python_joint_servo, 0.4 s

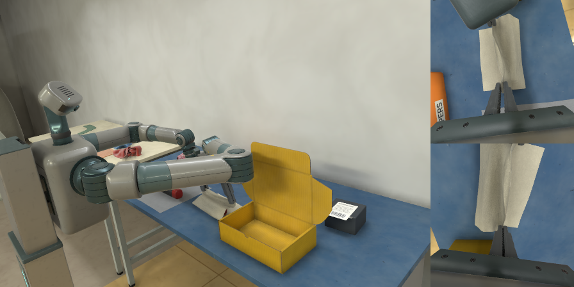R joints 89 40 -95 109 -103 96 -17, 600 -248 68, 10 -24 -97, 99 -5 11, 2. L joints 85 18 -89 98 81 -75 -12, 606 -54 71, 11 -24 -96, -99 5 -12, 9. Torso joints 622. Base. Camera -249 -1208 751, 61 73 -31, 74 -66 -11
right.servo_j([1.556, 0.691, -1.652, 1.900, -1.794, 1.679, -0.298])
right.gripper.move(0.002)
left.servo_j([1.490, 0.306, -1.556, 1.718, 1.418, -1.311, -0.218])
left.gripper.move(0.009)
torso.move(0.622)
base.move(0.000, 0.000, 0.000)

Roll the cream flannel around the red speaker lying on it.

right.servo_j([1.524, 0.695, -1.667, 1.919, -1.830, 1.658, -0.275])
right.gripper.move(0.000)
left.servo_j([1.466, 0.299, -1.566, 1.691, 1.395, -1.293, -0.236])
left.gripper.move(0.004)
